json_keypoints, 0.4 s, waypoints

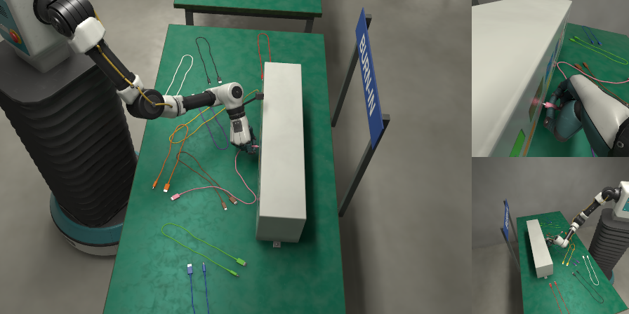R 288 -651 36, 24 -41 -88, -86 -52 0, 0, tips 17 37 105, 19 56 108, 7 46 63, -11 43 56, -22 42 51. Base. Camera -531 -1156 1344, 47 34 -82, 62 -79 3
{"arm": {"points": [259.1, -601.8, 141.2, 296.9, -645.7, 35.6, 279.8, -656.0, 35.6], "thumb": [16.5, 37.4, 104.8], "index": [18.7, 55.9, 107.7], "middle": [6.5, 45.6, 62.7], "ring": [-10.6, 42.9, 56.0], "little": [-21.9, 41.9, 50.7]}, "base": [0.0, 0.0, 0.000]}

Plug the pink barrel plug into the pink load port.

{"arm": {"points": [261.0, -604.8, 144.9, 298.9, -648.9, 39.5, 281.8, -659.2, 39.5], "thumb": [22.0, 59.2, 89.9], "index": [23.3, 35.4, 93.2], "middle": [6.5, 45.6, 62.8], "ring": [-10.8, 42.8, 56.0], "little": [-21.5, 42.7, 50.3]}}
